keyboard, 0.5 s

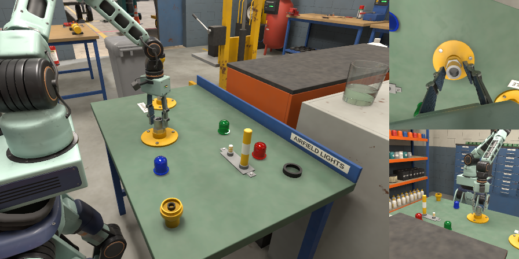R -141 460 887, 0 100 1, -84 0 54, 54. Base. Camera 1335, 0 49 87, 100 0 0

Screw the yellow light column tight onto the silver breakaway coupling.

> a1 r9 q4 z3
